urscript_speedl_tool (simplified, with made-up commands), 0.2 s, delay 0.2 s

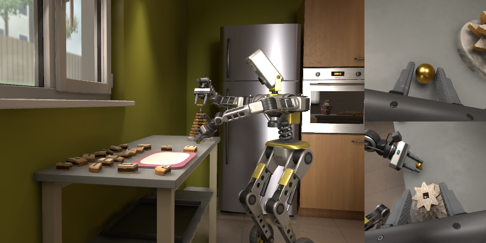R 120 5 2368, -19 74 -64, -96 0 28, 49. L 100 226 2183, -57 64 51, 66 0 75, 38. Base. Camera 1072, 0 5 100, 100 -1 0

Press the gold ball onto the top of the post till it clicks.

right: speedl(in_tool([-0.031, -0.001, 0.039, 0.00, 0.00, 0.00]), a=5)
right: rq_move(148)
left: speedl(in_tool([0.000, 0.000, 0.000, 0.00, 0.00, 0.00]), a=5)
left: rq_move(181)
set_base([0.000, 0.000, 0.00])
